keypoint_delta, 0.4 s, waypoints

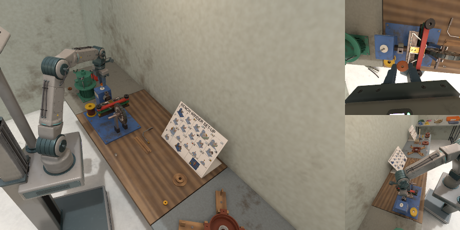R -394 903 1238, 0 100 -1, 76 0 -65, 31. Base. Camera 2033, 6 68 73, 100 -9 0

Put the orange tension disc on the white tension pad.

R471536570526499484474499519 B500500500
